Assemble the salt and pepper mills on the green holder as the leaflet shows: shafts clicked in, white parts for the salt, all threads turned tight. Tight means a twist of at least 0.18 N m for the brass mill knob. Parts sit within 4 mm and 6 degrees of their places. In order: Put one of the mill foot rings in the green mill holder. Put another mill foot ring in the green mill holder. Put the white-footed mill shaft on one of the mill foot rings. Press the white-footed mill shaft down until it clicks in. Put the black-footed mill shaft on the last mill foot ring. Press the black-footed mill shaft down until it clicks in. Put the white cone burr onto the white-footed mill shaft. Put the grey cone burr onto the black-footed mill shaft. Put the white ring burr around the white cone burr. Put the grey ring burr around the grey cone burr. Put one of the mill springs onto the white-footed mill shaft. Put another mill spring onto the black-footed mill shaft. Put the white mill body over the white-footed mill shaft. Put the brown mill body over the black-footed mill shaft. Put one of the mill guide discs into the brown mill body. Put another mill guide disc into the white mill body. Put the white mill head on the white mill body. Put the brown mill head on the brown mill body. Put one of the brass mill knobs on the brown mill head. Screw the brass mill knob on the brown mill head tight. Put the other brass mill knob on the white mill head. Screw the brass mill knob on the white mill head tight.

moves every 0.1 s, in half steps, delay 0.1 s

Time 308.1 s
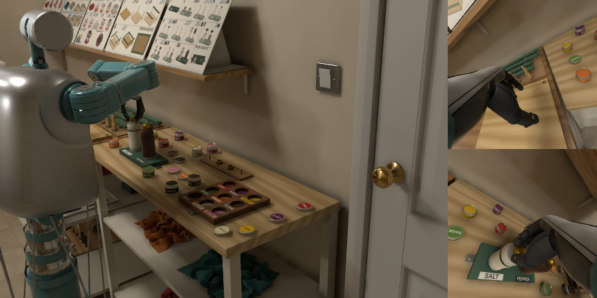C520 R403627698501600500598499522020t514526624i525558625m507563627e428575640 L330623739508600495445500416043t515493625i515414625m506456574e255611693

Rt500495500i500506500m501504499
R496500501t501494500i501514500m499509498
R496500501500492500500t501497501i498514500m499509498e503492498
R498500501500462500500t501500501i498508500m498505499e528482484
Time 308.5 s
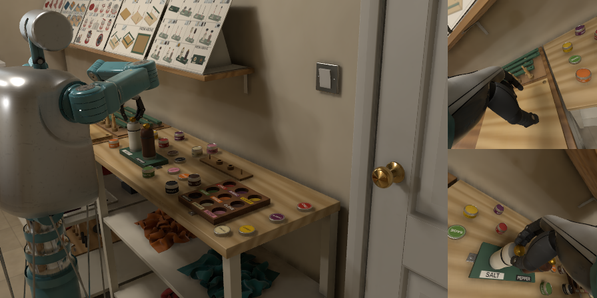C520 R402627698500600500597500523031t514521624i526564625m508569626e428575640 L330623739508600495445500416043t515493625i515414625m506456574e255611693

R502500499498428501500t501503500i498501500m499500500
R502500499498412501500
R502500499500408500500i500499500m500498500
R500500500501408502500
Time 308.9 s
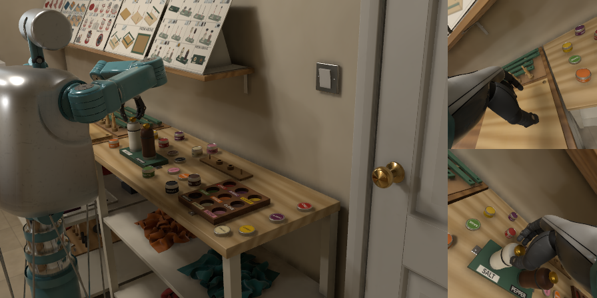C520 R402627698500600499579500561036t515521624i524572625m506573625e437572635 L330623739508600495445500416043t515493625i515414625m506456574e255610693

R500500500500408503500e565502451
R500500500498408501500
R500498500500414500500
R500498500501444502500
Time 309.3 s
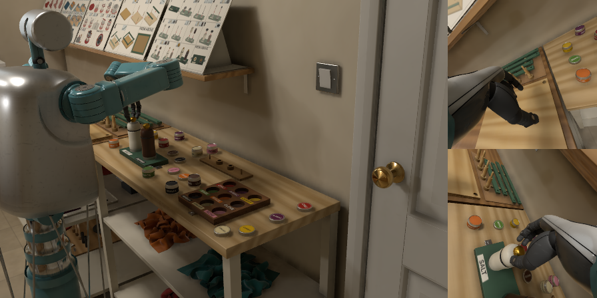C520 R402627698500600499523501597034t515522624i524572625m506572625e451573625 L330624739509600495445500416043t515493625i515414625m506456574e255611693

hold
hold
hold
R501504502t500504500i500495500m500495500
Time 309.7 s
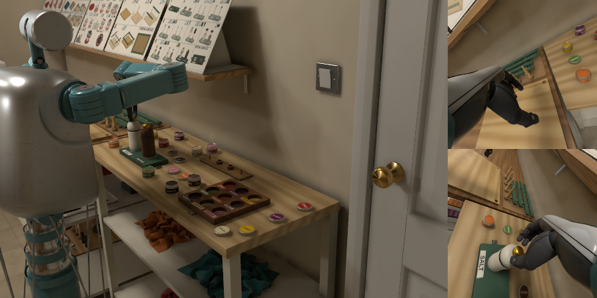C520 R402627698500600500498500600034t515522624i524572625m506572625e455575622 L330623739509600495445500416043t515493625i515414625m506456574e255611693

hold
R500504500i500495500m500495500
Rt500498500i500495500m500495500
Ri500495500m500495500
